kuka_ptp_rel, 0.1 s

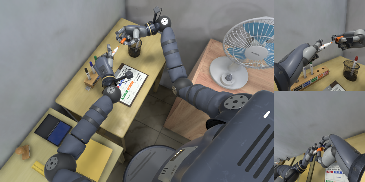R joints 37 15 21 78 79 -95 24, 596 -237 249, -19 97 -17, 98 18 -7, 1, tips 17 35 106, 21 57 109, 7 45 63, -10 42 56, -22 42 51. L joints 64 8 -87 85 -18 -47 123, 620 -183 174, 45 -67 -59, -83 -7 -56, 0, tips 62 -95 82, 22 -44 67, 4 -47 63, -13 -44 55, -29 -45 53. Torso joints 642. Base. Camera 192 112 869, 28 -34 -90, -72 -70 4

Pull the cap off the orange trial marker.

R: GRIP(0.0)
L: PTP_REL {A1 0.39, A2 0.14, A3 -0.63, A4 0.31, A5 0.54, A6 -0.09, A7 -1.14}
